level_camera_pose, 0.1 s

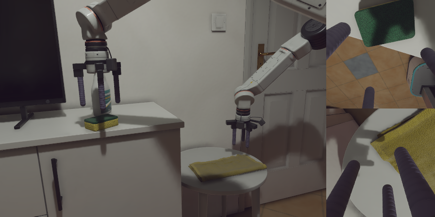R 378 430 1112, 3 99 14, 49 10 -86, 58. L -197 132 720, 0 100 0, 66 0 75, 110. Camera 1020, -1 21 98, 100 3 0
R594607528503599514549510414058 L451533430500600500566500575110

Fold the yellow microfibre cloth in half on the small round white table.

R594605528504599514549510414058
